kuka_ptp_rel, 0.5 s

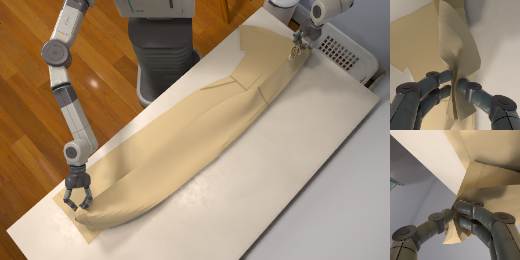R joints 92 23 -108 48 35 -27 -45, 954 -281 160, 86 -6 -50, -20 87 -46, 3, tips 0 -10 144, 12 9 144, -12 10 145. L joints 71 128 -68 104 -73 88 17, 264 642 247, -4 -3 -100, 78 62 -5, 5, tips 0 12 145, 12 -11 147, -12 -9 146. Torso joints 208. Camera 1018 182 1351, -31 0 -95, 0 100 0

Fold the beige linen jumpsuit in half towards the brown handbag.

R: PTP_REL {A1 0.09, A2 0.27, A3 0.07, A4 0.52, A5 -0.23, A6 -0.24, A7 0.17}
R: GRIP(0.5)
L: PTP_REL {A1 -0.01, A2 -0.02, A3 0.09, A4 -0.03, A5 0.03, A6 0.06, A7 0.01}
L: GRIP(0.0)
